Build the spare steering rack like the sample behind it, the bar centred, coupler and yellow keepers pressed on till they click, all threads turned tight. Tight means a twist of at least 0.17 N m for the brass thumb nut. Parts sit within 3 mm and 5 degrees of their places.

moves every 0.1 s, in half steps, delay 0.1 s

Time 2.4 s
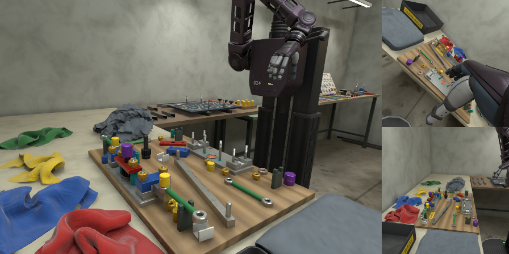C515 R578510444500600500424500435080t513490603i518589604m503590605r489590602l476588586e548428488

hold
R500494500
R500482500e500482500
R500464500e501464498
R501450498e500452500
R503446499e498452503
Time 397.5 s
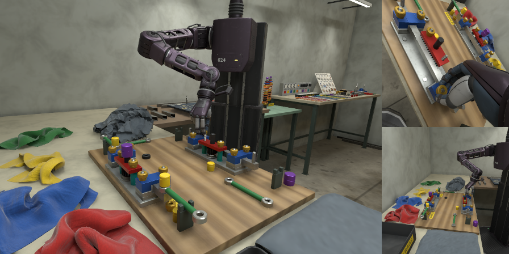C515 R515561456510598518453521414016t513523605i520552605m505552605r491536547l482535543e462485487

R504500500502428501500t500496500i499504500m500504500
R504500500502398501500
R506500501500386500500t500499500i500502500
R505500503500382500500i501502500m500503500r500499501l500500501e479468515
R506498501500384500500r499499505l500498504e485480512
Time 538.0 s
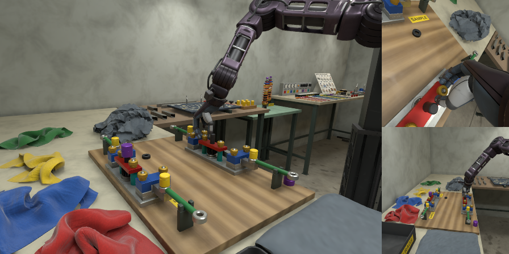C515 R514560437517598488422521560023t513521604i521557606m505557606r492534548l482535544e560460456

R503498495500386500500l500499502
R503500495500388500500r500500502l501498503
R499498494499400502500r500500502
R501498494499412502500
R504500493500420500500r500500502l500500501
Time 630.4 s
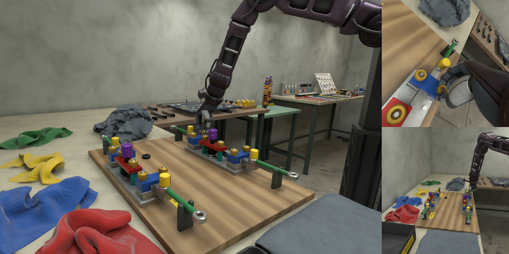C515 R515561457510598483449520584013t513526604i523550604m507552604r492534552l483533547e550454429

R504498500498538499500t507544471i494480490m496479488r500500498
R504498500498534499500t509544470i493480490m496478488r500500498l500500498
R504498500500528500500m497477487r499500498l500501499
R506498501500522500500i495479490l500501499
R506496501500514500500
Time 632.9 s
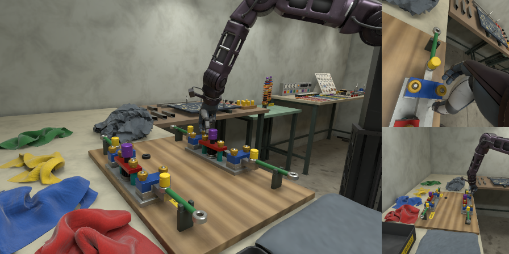C515 R515561457503598480484521597047t512509604i520569605m505567605r492534553l481533547e551455434

R503476499m500501501r500500502l501499503
R501448498
R502412497l500500501
R504388498
R511376497
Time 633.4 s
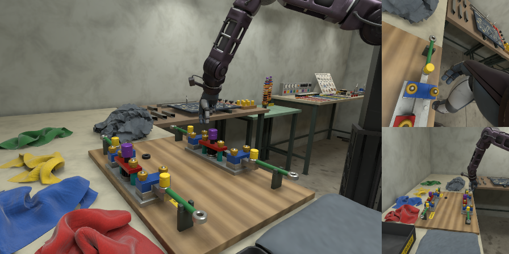C515 R515549457502598480484520597046t512510605i520568605m505569606r492534555l482533550e554447433

R520376494
R556410478l500500501
R598452459
R624484447
R625496445
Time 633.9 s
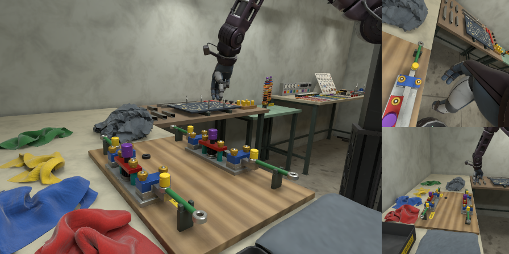C515 R531528451502598480484520597046t512510605i520568605m505569606r492534555l482533550e567422424

R605502454
R578502468e501500414
R544504482e501502461
R521502492
hold
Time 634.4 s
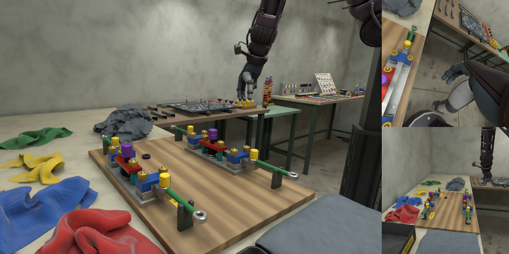C515 R547528444502598480484520597046t512510605i520568605m505568606r492534555l482533550e568420405

hold
hold
hold
hold
hold
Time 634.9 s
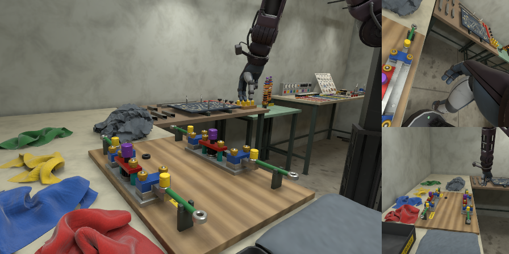C515 R548528444503598480484521597046t512510605i520568605m505568606r492534555l482533550e568420405

hold
hold
hold
hold
hold
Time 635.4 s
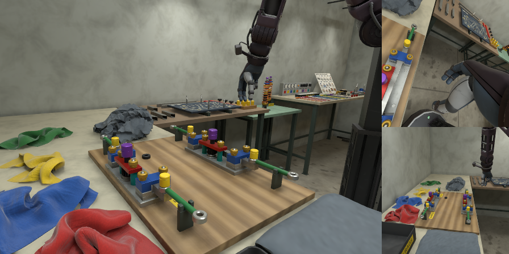C515 R548528444503598480484521596046t512510605i520568605m505568606r492534555l482533550e568420405

done
